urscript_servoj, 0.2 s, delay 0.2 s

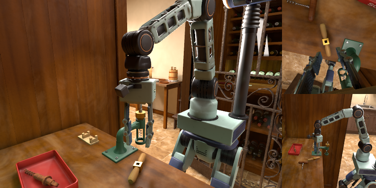R joints -10 19 -11 101 4 61 147, 498 12 89, 0 0 -100, 53 -85 0, 47. Torso joints 341. Base. Camera 821 349 338, -69 -69 -23, -71 71 0
servoj([-0.1791, 0.3302, -0.1854, 1.7588, 0.0651, 1.0627, 2.5585])
rq_move(168)
set_torso([0.341])
set_base([0.000, 0.000, 0.0000])

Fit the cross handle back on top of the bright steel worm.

servoj([-0.2099, 0.4025, -0.1845, 1.7270, 0.0836, 1.0121, 2.6500])
